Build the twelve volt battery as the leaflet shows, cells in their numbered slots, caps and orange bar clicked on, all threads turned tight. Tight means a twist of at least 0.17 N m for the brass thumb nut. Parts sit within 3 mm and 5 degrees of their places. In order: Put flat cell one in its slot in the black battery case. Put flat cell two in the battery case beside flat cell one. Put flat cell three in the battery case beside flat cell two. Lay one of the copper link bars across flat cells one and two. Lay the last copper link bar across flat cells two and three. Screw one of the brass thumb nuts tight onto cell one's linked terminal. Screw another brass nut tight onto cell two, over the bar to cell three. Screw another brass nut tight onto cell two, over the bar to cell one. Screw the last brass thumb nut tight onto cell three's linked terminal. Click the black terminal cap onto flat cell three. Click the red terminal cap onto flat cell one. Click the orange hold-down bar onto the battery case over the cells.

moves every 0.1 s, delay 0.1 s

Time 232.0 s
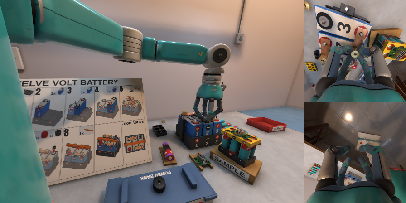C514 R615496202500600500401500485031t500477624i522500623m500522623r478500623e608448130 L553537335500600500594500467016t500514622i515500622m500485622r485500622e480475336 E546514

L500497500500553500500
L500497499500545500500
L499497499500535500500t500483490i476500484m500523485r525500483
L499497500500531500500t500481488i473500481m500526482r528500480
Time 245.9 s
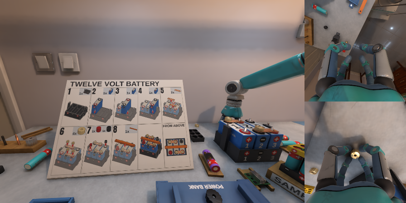C514 R599565364500600500497500400029t500479623i521500623m500521623r478500623e616479301 L407497259500600500595500469032t500523623i523500623m500478623r477500623e364452201 E480514

Rt500505500i495500500m500495500r506500500
Rt500503499i496500498m500496498r505500498
Rt500507497i489500495m500489495r512500495
Rt500512493i482500490m500482490r518500490
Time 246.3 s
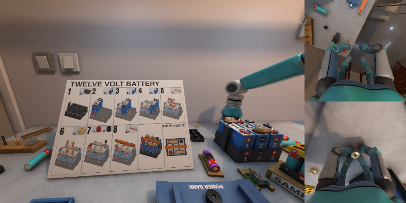C514 R599565364500600500497500400019t500484623i516500623m500516623r484500623e616479301 L407497259500600500595500469032t500523623i523500623m500478623r477500623e364452201 E480514

Rt500514492i480500488m500480488r521500488
Ri481500489r520500488
Rm500481489
hold
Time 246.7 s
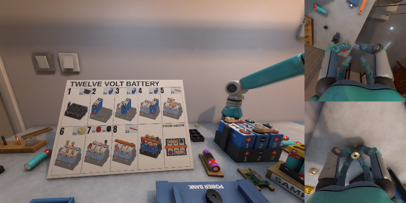C514 R599565364500600500497500400016t500485622i515500622m500515622r485500623e616479300 L407497259500600500595500469032t500523623i523500623m500478623r477500623e364452201 E480514

hold
hold
R500492500500498500500
R500483500500496500500
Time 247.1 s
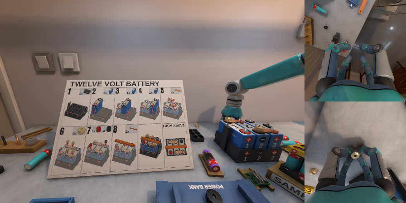C514 R599565364500600500497500400016t500485622i515500622m500515622r485500623e616479300 L407497259500600500595500469032t500523623i523500623m500478623r477500623e364452201 E480514

R500469499500494500500
R499457497500491500500
R496447492500489500500e511471489
R493444484500487500500e514468484
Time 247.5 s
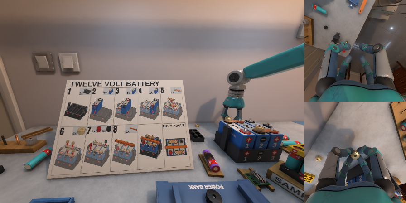C514 R599551363500600500508500400016t500485622i515500622m500515622r485500623e618473298 L407497259500600500595500469032t500523623i523500623m500478623r477500623e364452201 E480514

R487450472500487500500
R483459462500487501500
R481473458500488501500
R481484459500490500500
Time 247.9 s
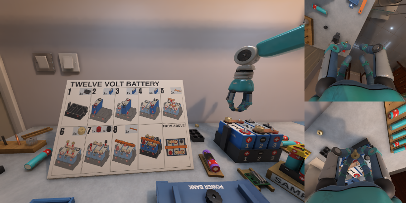C514 R593531350500600501527500404016t500485622i515500622m500515622r485500623e626461289 L407497259500600500595500469032t500523623i523500623m500478623r477500623e364452201 E480514

R486493469499493500500
R492497480499495500500
R496499490
hold
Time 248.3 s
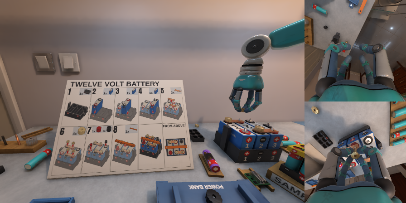C514 R588529339500600500536500407016t500485622i515500622m500515622r485500623e630458283 L407497259500600500595500469032t500523623i523500623m500478623r477500623e364452201 E480514

hold
hold
R500504500
R500510499
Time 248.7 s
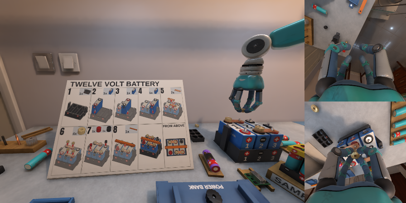C514 R587529338500600500536500407016t500485622i515500622m500515622r485500623e631458283 L407497259500600500595500469032t500523623i523500623m500478623r477500623e364452201 E480514

R500515499
R499516499
R500514499
R500510499
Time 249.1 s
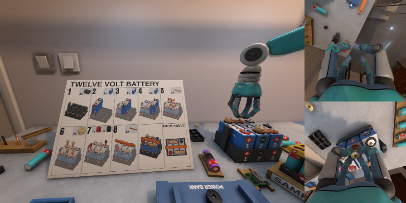C514 R587535338500600500537500407016t500485622i515500622m500515622r485500623e630460284 L407497259500600500595500469032t500523623i523500623m500478623r477500623e364452201 E480514

hold
R500501499
hold
hold
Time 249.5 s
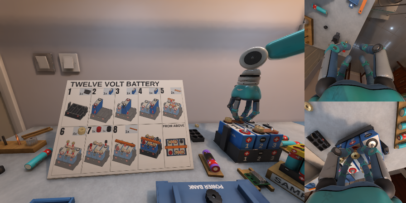C514 R587538338500600500536500407016t500486622i515500622m500515622r485500622e630460285 L407497259500600500595500469032t500523623i523500623m500478623r477500623e364452201 E480514

R500501500500514501500
R500501500500529500500
R500501499500543500500
R500501500500552500500e498499502
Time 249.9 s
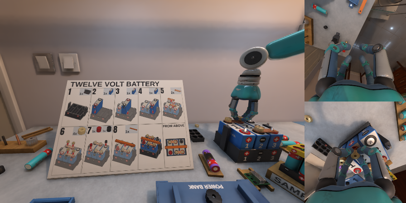C514 R587538339500600500510500400016t500486622i515500622m500515622r485500622e630461285 L407497259500600500595500469032t500523623i523500623m500478623r477500623e364452201 E480514

R500501500500556500500
R500501500500556500500
R499501500500557500500
R499501500500557500500
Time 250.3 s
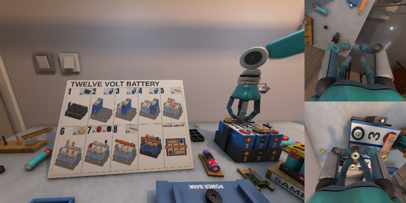C514 R587538339500600500434500425016t500486622i515500622m500515622r485500622e630460285 L407497259500600500595500469032t500523623i523500623m500478623r477500623e364452201 E480514

R499501500500557500500e498498502
R500501500500557500500
R500501500500557500500
R500501500500557501500
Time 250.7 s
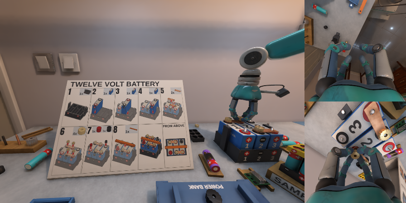C514 R587538339500600500401500487016t500485622i515500622m500515622r485500622e630460285 L407497259500600500595500469032t500523623i523500623m500478623r477500623e364452201 E480514

R500501500500557501500
R500501501500557500500
R500501501500557500500e498498502
R500501501500557500500
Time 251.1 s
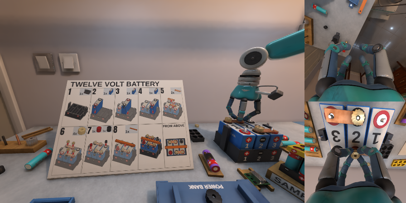C514 R587538339500600500430500572016t500485622i515500622m500515622r485500622e630460285 L407497259500600500595500469032t500523623i523500623m500478623r477500623e364452201 E480514

R500501501500557500500
R500501500500558500500
R500501500500558500500
R500501500500557500500
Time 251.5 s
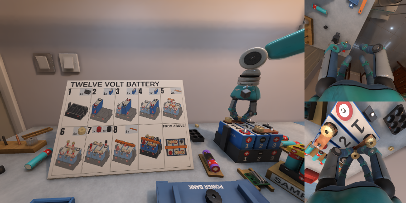C514 R587538339500600500507500600016t500485622i515500622m500515622r485500622e629459285 L407498259500600500595500469032t500523623i523500623m500478623r477500623e364452201 E480514

R500501500500557500500e498499502
R500501500500557500500
R501501500500557500500
R501501500500556500500
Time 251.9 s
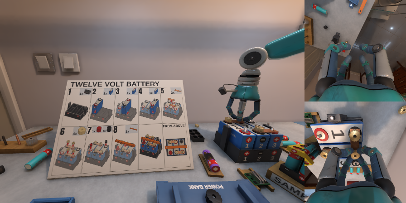C514 R587538339500600500578500563016t500485622i515500622m500515622r485500622e629459285 L407498259500600500595500469032t500523623i523500623m500478623r477500623e364452201 E480514

R500501500500551500500
R500501500500545500500
R500501500500538500500e498497501
R500501500500534500500
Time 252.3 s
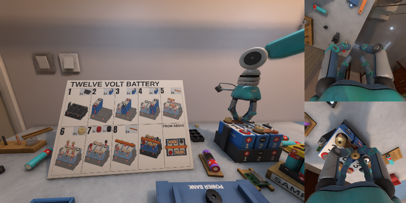C514 R587538339500600500600500504016t500485622i515500622m500515622r485500622e629459285 L407497259500600500595500469032t500523623i523500623m500478623r477500623e364452201 E480514

R500501500500530500500
R500501500500526500500
R500501500500522500500
R500501500500518500500
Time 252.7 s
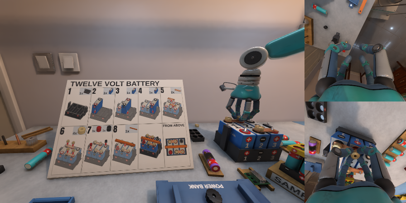C514 R587537339500600500592500461016t500485622i515500622m500515622r485500622e629458285 L407497259500600500595500469032t500523623i523500623m500478623r477500623e364452201 E480514

R500501500500511500500
hold
hold
R500501500500497499500t500510495i486500493m501486493r515500492
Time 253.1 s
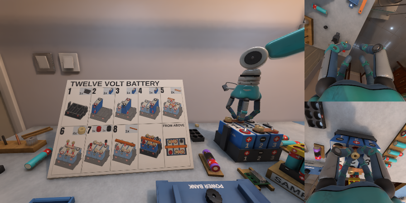C514 R587537339499600500584500446016t500485622i515500622m500515622r485500622e629458285 L407497259500600500595500469032t500523623i523500623m500478623r477500623e364452201 E480514

R500500500500493500500t500503498i495500498m500495498r505500498
R500500500500489500500t500499500i501500500m500501500r499500500
R500500500500483500500t500498500i502500500m500502500r498500500
R500500500500473500500t500497500i503500500m500503500r497500500
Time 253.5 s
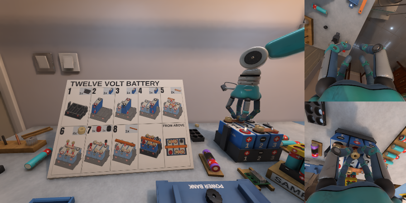C514 R587537339500600500590500456019t500484622i516500622m500517623r483500623e629458285 L407497259500600500595500469032t500523623i523500623m500478623r477500623e364452201 E480514

R500500500500463500500t500496500i503500500m500503500r497500500
R500499500500452500500t500497500i503500500
R500498499500444500500t500498500m500502500r497500500
R501498499500441500500t500498500i502500500m500502500e500499500
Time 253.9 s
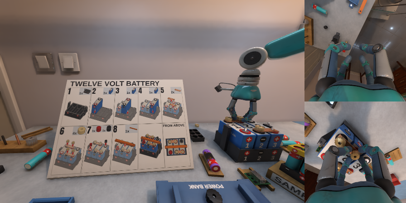C514 R587538339500600500599500515026t500480622i519500622m500520623r481500623e629459285 L407497259500600500595500469032t500523623i523500623m500478623r477500623e364452201 E480514

R501498499500440500500i502500500
R500498500500440501500t500498501i502500501
R500499499500440501500m500501501
R500499500500440500500r499500500
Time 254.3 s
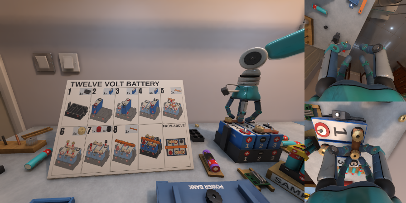C514 R587538339500600500551500586030t500478623i521500623m500521623r479500623e629459285 L407497259500600500595500469032t500523623i523500623m500478623r477500623e364452201 E480514

R500499499500439500500e499499501
R500499500500439500500
R500499499500440500500i501500500
R500499499500440500500
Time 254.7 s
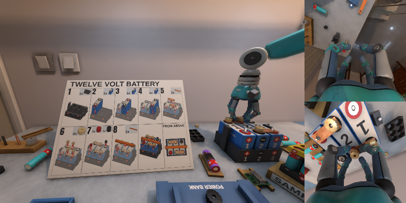C514 R587538339500600500466500594031t500478623i521500623m500522623r478500623e629459285 L407497259500600500595500469032t500523623i523500623m500478623r477500623e364452201 E480514

R500499499500440500500
R500499500500439500500e500500500
R500499500500439500500
R500498499500440500500
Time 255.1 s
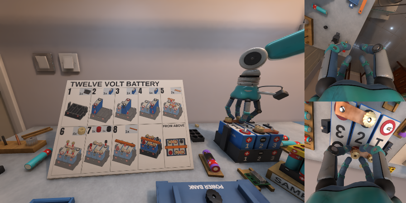C514 R587538339500600500405500532031t500478623i522500623m500522623r478500623e630460285 L407497259500600500595500469032t500523623i523500623m500478623r477500623e364452201 E480514

R501499499500440500500
R500499499500440500500e499499501
R500499500500440500500m500501500
R500498500500440500500
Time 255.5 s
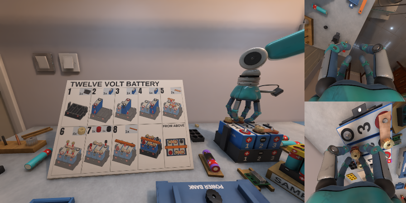C514 R587538339500600500415500447031t500478623i522500623m500521623r478500623e630460285 L407497259500600500595500469032t500523623i523500623m500478623r477500623e364452201 E480514

R501499499500440500500
R501499499500440500500
R500499499500441500500
R500499499500447500500e499497500
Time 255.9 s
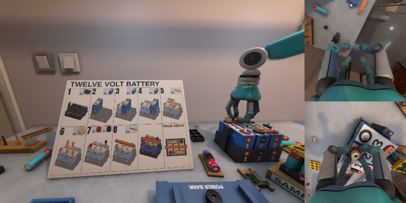C514 R587538339500600500486500401031t500478623i522500623m500522623r478500623e630461285 L407497259500600500595500469032t500523623i523500623m500478623r477500623e364452201 E480514

R500499499500456500500
R500498499500465500500r499500501
R500499499500474500500
R500499500500485500500
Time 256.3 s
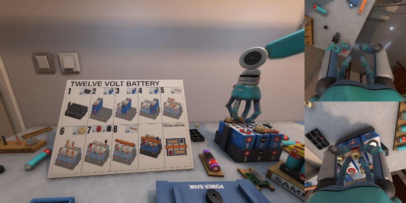C514 R587538339500600500541500409031t500478623i522500623m500522623r478500623e630460285 L407497259500600500595500469032t500523623i523500623m500478623r477500623e364452201 E480514

hold
hold
hold
R501499499500503500500t500505500i495500500m500495500r506500500
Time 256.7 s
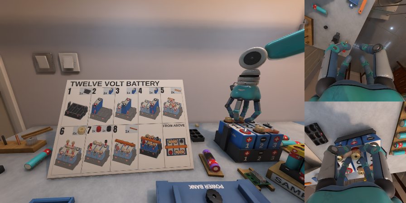C514 R587538339500600500553500415031t500478623i522500623m500522623r478500623e630460285 L407497259500600500595500469032t500523623i523500623m500478623r477500623e364452201 E480514

R501499499500506500500
R500498499500511500500t500506500i495500500m500494500r506500500
R500498499500517500500t500505500i495500500m500494500r505500500
R500499500500527500500t500503499i495500498m500494498r506500498
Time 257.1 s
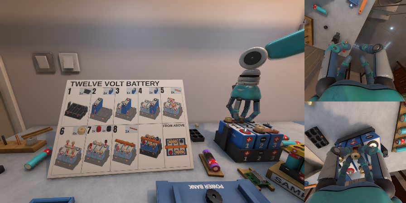C514 R587538339500600500542500409021t500483623i517500623m500518624r483500624e630460285 L407497259500600500595500469032t500523623i523500623m500478623r477500623e364452201 E480514

R500499500500536500500t500507496i489500494m500488494r512500494
R500499500500546500500t500511493i483500490m500482489r518500489
R500498500501553500500t500511493i482500490m500482489r518500489
R500498500501555500500
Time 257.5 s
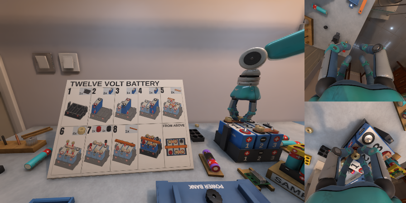C514 R587538338500600499486500401016t500486622i515500622m500515623r485500623e630460285 L407497259500600500595500469032t500523623i523500623m500478623r477500623e364452201 E480514

R500498500500556500500e499496500
R500497500500556500500
R500497500500556500500
R500498500500556500500
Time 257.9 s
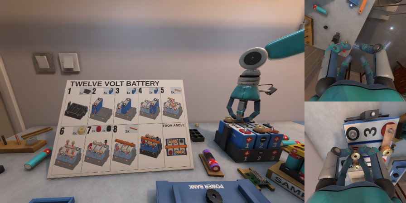C514 R587538338500600500418500443016t500486622i515500622m500515623r486500622e629459285 L407497259500600500595500469032t500523623i523500623m500478623r477500623e364452201 E480514

R500497500500556500500
R499497500500556500500
R499497500501556499500
R499497500501556499500e499498501
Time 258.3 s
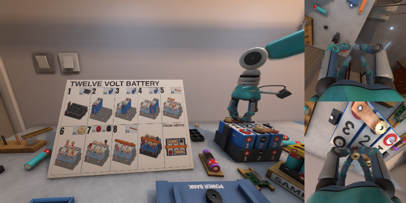C514 R587538338500600500402500522016t500485622i515500622m500515622r486500622e629460285 L407497259500600500595500469032t500523623i523500623m500478623r477500623e364452201 E480514

R499497500500556500500
R500497500500556501500
R500497500500556500500
R500497500500556500500
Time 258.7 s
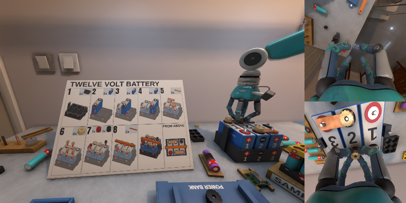C514 R587538338500600500450500587016t500485622i515500622m500515622r486500622e629460285 L407497259500600500595500469032t500523623i523500623m500478623r477500623e364452201 E480514

R500497500500556500500e498496501
R500497500501556500500
R500497500500556499500
R500497500500556500500
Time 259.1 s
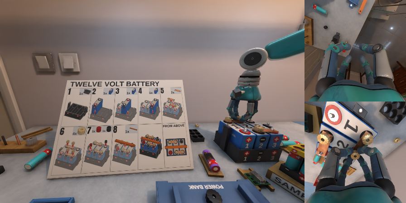C514 R587538339500600500520500598016t500485622i515500622m500515622r485500622e629459285 L407497259500600500595500469032t500523623i523500623m500478623r477500623e364452201 E480514

R500497499500556500500
R500497499500556500500
R500497499500555499500
R500497499500550499500
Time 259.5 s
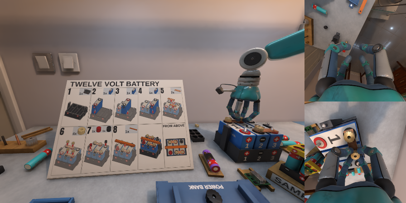C514 R587538339500600500590500543016t500485622i515500622m500515622r485500622e629459285 L407497259500600500595500469032t500523623i523500623m500478623r477500623e364452201 E480514

R500497499500543500500e499496500
R500497499501538500500
R500497499501534500500
R500497499500529500500
